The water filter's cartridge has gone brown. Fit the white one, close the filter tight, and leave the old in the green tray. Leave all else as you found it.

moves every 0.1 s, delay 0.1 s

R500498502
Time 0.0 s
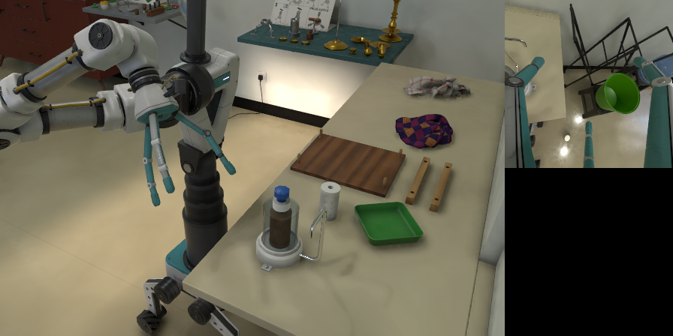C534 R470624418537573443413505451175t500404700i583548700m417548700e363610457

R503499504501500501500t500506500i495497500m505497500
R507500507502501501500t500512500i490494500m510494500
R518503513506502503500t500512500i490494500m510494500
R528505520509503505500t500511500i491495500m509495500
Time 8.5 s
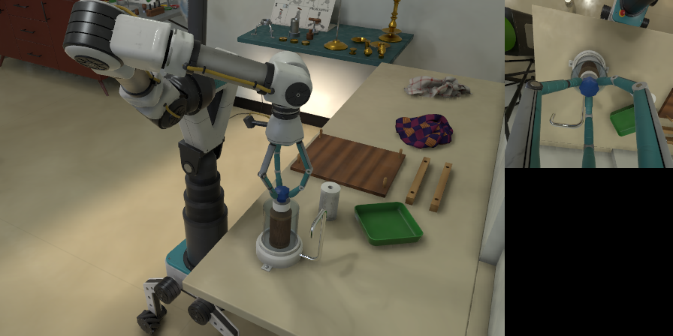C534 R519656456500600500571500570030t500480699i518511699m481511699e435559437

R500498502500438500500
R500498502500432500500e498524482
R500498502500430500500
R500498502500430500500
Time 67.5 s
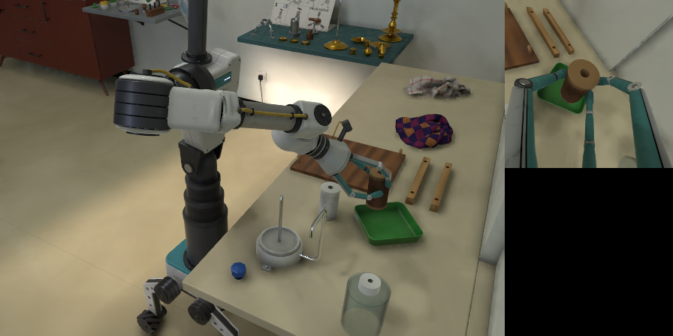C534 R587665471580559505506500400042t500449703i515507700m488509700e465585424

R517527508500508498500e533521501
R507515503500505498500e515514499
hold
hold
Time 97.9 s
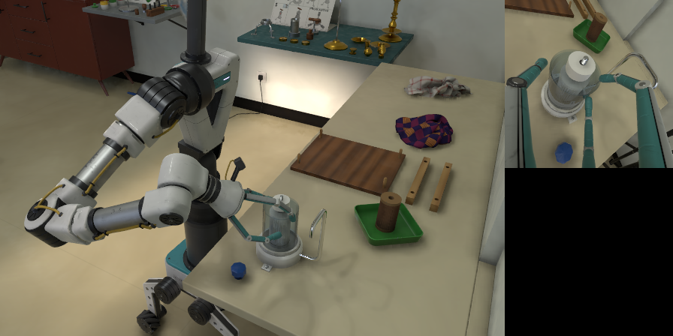C534 R519671448577560520525500403086t500409702i527511700m475513699e386667446

R490452497500501502500t500498499i498503499m500502500
R489460497499502506500t500496498i499505500
R487474496498503512500t500495498
R485487495498504517500t500496499i500503501
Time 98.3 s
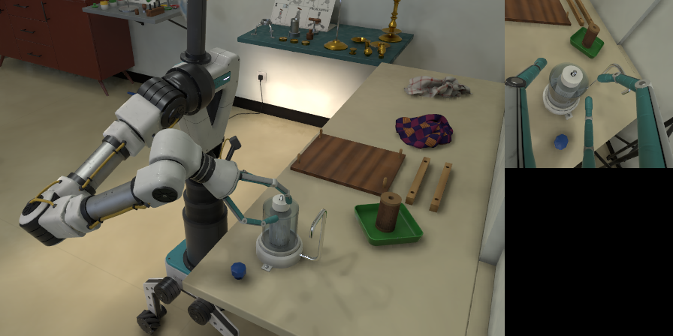C534 R516657446575563519524501403087t500406700i525513699m475514699e387657439

R484497494498505521500
R483502493497506523500t500499500i500501500
R484504493497506524500
R484504493497507524500
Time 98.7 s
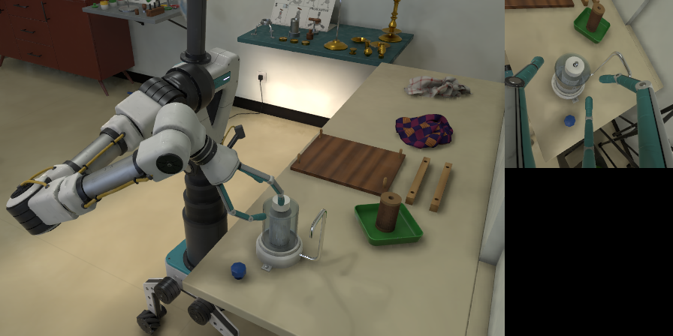C534 R509657443559580513518503402090t500403699i525515700m475514699e390639431

R484504493497507524500
R484504493496506523500
R484505493496506523500
R484505493497506524500
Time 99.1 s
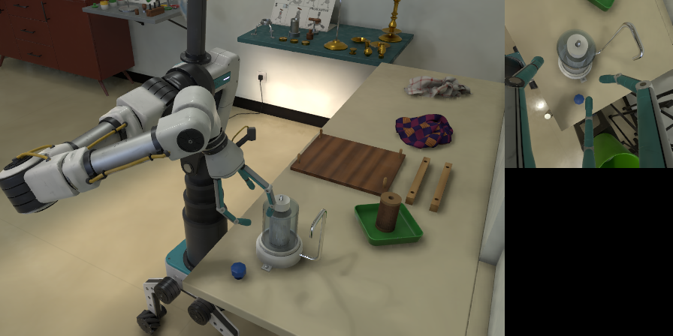C534 R502660440536593506510503401090t500403699i525515700m475514699e395621426

R485506493497506523500
R486505494497506522500
R488505495497505518500
R491503496498504514500
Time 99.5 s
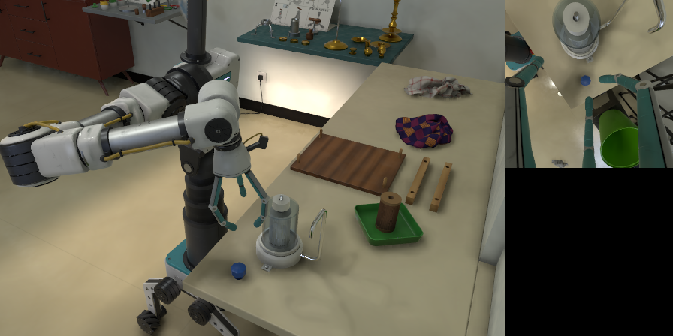C534 R495663437510599501502501400090t500403699i525515700m475514699e403604424

R494501498499502509500
hold
hold
hold
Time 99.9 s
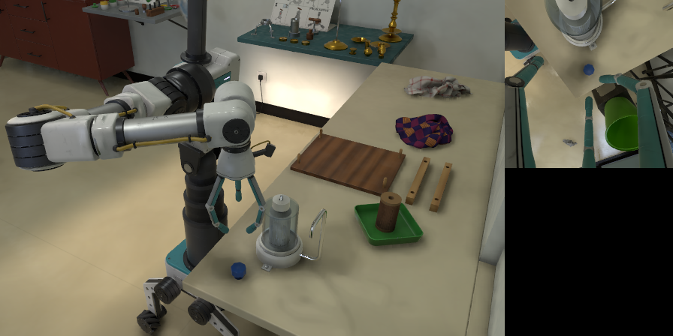C534 R493663435500600500499500400090t500403699i525515700m475514699e406600424

hold
R500502502t500504500i501500500m499501500
R500507502t500509500
R500516502t500512500e497516497
R500524501t500512500e496518497
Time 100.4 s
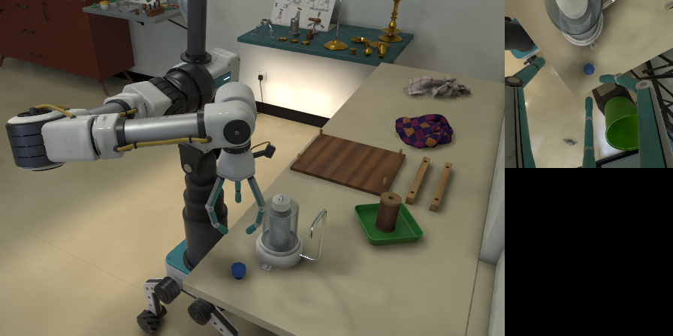C534 R493665436500600500499500400087t500410700i526515700m475515699e406601423

R500531501t500512500e496517498
R500535501t500512500
R500536502t500511500
R500537502t500511500
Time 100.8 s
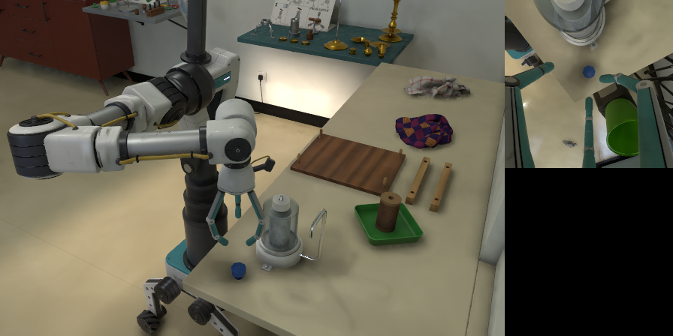C534 R493676435500600500499500400076t500426700i526515700m475515699e405605423

R500537501t500511500
R500537501t500511500
R500536501t500512500
R499534502t500512500
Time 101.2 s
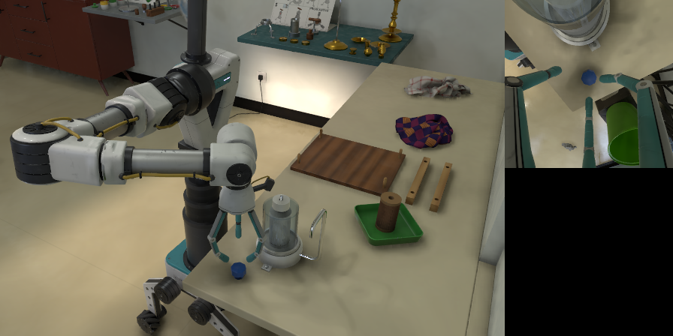C534 R493687435499600500499500400068t500439700i526515700m475515699e406607422

R499527502t500512500
R499519502t500512500
R500510501t500512500
Rt500512500
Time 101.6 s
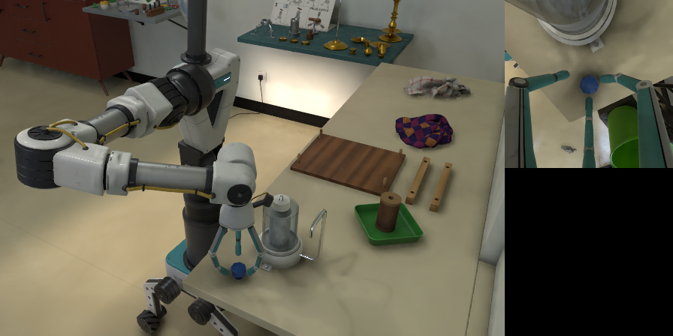C534 R493698435499600500499500400056t500456700i526515700m475515699e407608421

Rt500512500
Rt500503499i494497499m505496499
Rt500502500i500501500m499500500
Rt500502500i501501500
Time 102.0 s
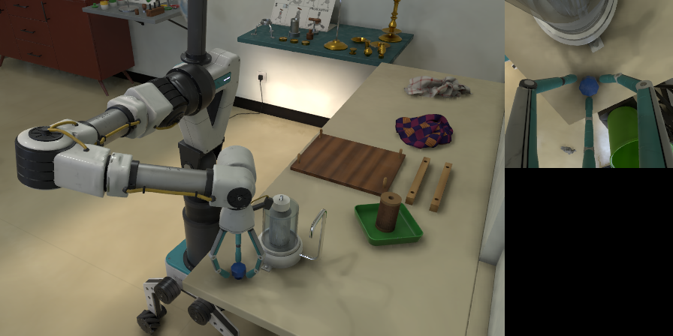C534 R493699435500600500499500400045t500467699i523513699m477513699e407608421

Rt500503502i496498502m504498502
Rt500503502i497498502m504498502
Rt500503502
Rt500505500i495497500m505497500
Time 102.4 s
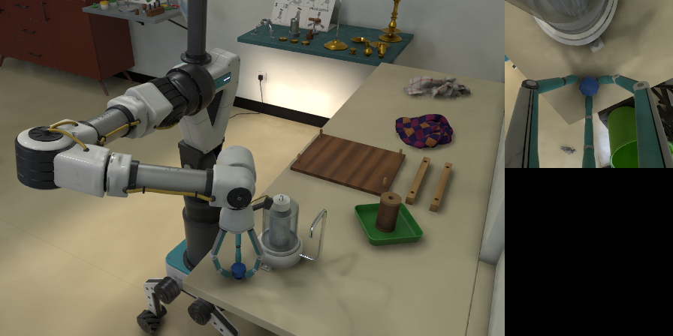C534 R493699435500600500499500400041t500470701i521513701m478513701e407608421

Rt500507500i494496500m505497500
Rt500507500i494496500m505497500
Rt500506500i494496499m506497500
Rt500508499i493496499
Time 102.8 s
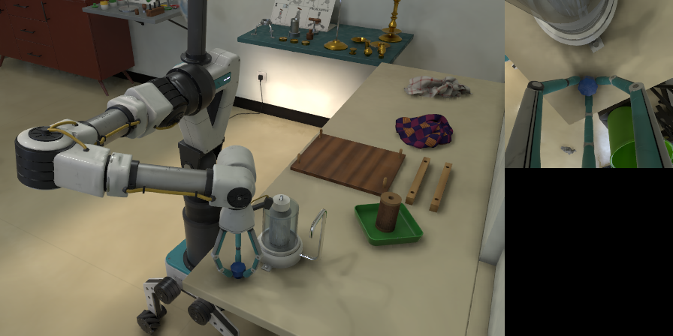C534 R493698435500600500499500400032t500476702i518511702m482511702e407608421

Rm506496499
Ri493495498m506496499
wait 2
R500493501
R500486501
R500472502
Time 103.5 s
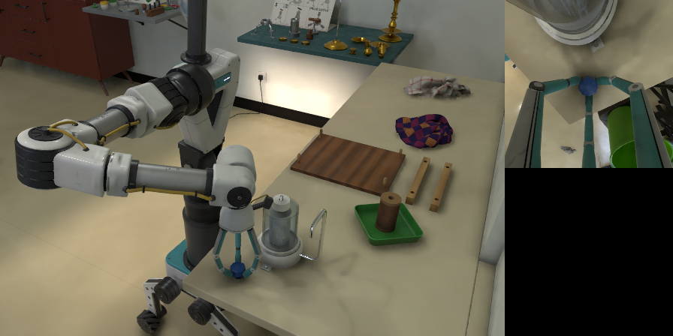C534 R493697435500600500499500400032t500476702i518511702m482511703e407608421

R501461502500498500500
R501454502500493500500e495499502
R503453503500487500500
R508456508500481500500
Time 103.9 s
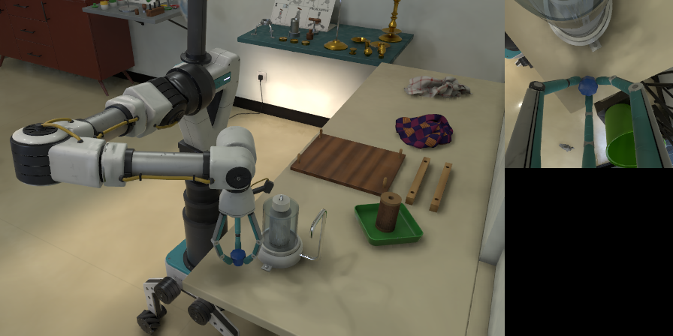C534 R493683436500600500506500400032t500476702i518511702m482511703e405607422

R514459513500478500500
R519460516500476500500
R521461518500475500500
R521462518500475500500
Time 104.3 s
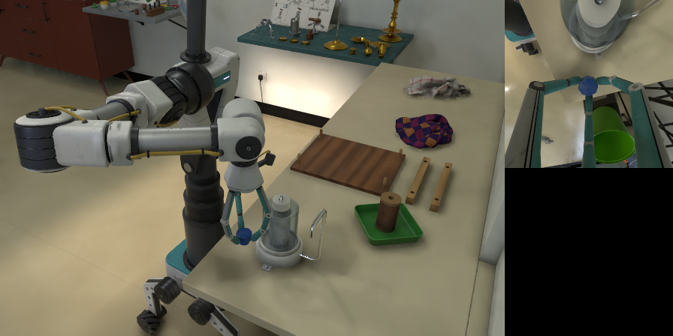C534 R498670440500600500532500405032t500476702i518511702m482511703e412597422

R521462518500475500500
R521462518500476500500
R521462518500476500500
R521462519500476500500
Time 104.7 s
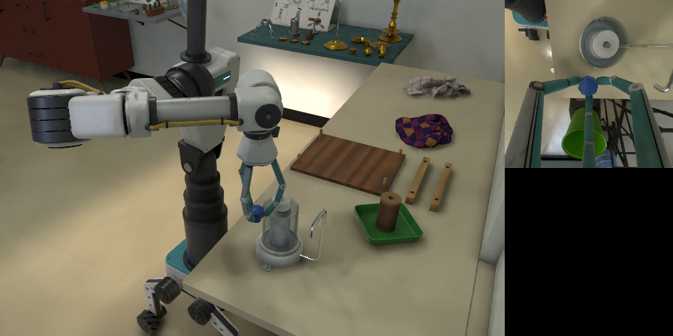C534 R504659445500600500555500416032t500476702i518511702m482511703e418588423

R521463519500476500500
R521463519500476500500
R521463518500476500500
R520464518500475500500
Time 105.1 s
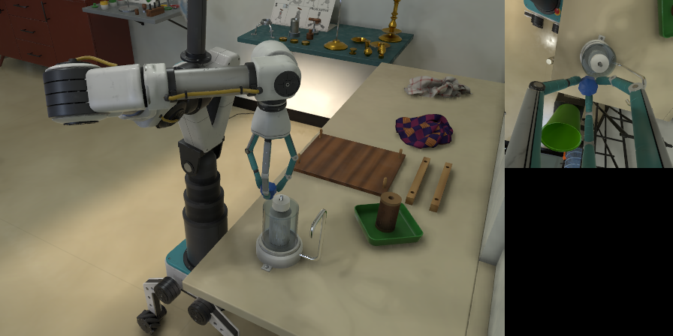C534 R513645451500600500578500438032t500476702i518511702m482511703e428577426

R519469517500475500500e520488505
R516482514500475500500
R512499511500476500500
R507518507500477500500
